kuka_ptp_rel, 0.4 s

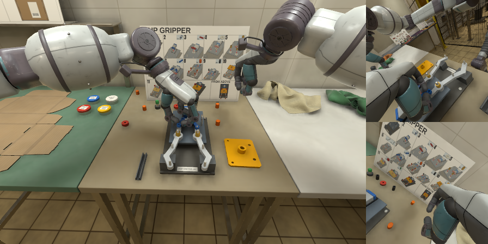R joints 129 51 -81 105 66 -76 51, 822 -194 116, 0 0 -100, 100 9 0, 4, tips 24 40 133, 26 76 136, 9 54 93. L joints -51 142 90 94 126 -71 -56, 702 19 58, -6 -1 -100, 31 95 -3, 0, tips 25 -44 133, 27 -70 135, 9 -55 80. Torso joints 278. Base. Camera 265 2 391, 80 2 -60, 2 -100 0

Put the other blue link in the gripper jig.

R: GRIP(4.5)
L: PTP_REL {A1 -0.09, A2 -0.05, A3 -0.08, A4 0.12, A5 -0.08, A6 0.15, A7 -0.02}
L: GRIP(0.3)
L: SET_thumb({thumb_x -0.4, thumb_y 1.1, thumb_z 1.1})
L: SET_index({index_x -0.3, index_y -0.9, index_z 0.3})
L: SET_middle({middle_x 0.0, middle_y 0.6, middle_z 4.3})
